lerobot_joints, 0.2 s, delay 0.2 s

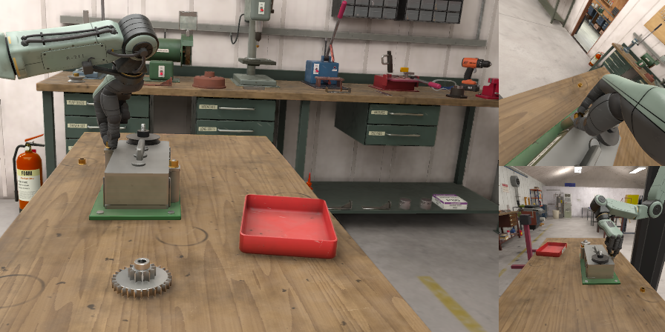R joints 58 12 89 38 -105 -92, 406 -294 105, 1 -1 -100, 73 68 0, 2, tips 19 42 149, 21 72 150, 8 54 76, -14 51 67. Torso joints 833. Base. Camera -639 -775 364, 95 15 -26, 17 -98 6
{"j1.pos": 57.7, "j2.pos": 11.8, "j3.pos": 88.9, "j4.pos": 37.9, "j5.pos": -104.6, "j6.pos": -92.4, "grip.pos": 2, "thumb_x.pos": 18.9, "thumb_y.pos": 41.6, "thumb_z.pos": 148.7, "index_x.pos": 21.2, "index_y.pos": 71.5, "index_z.pos": 149.9, "middle_x.pos": 8.3, "middle_y.pos": 54.1, "middle_z.pos": 76.1, "ring_x.pos": -14.2, "ring_y.pos": 51.4, "ring_z.pos": 67.0, "t1.pos": 833.3, "forward.pos": 0.0, "left.pos": 0.0, "turn_left.pos": 0.0}

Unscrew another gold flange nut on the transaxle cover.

{"j1.pos": 56.1, "j2.pos": 16.0, "j3.pos": 83.0, "j4.pos": 36.6, "j5.pos": -110.8, "j6.pos": -102.9, "grip.pos": 0, "thumb_x.pos": 20.8, "thumb_y.pos": 54.3, "thumb_z.pos": 145.0, "index_x.pos": 23.5, "index_y.pos": 59.9, "index_z.pos": 146.8, "middle_x.pos": 8.3, "middle_y.pos": 53.2, "middle_z.pos": 76.6, "ring_x.pos": -14.3, "ring_y.pos": 51.4, "ring_z.pos": 66.9, "t1.pos": 833.3, "forward.pos": 0.2, "left.pos": 0.0, "turn_left.pos": 0.0}
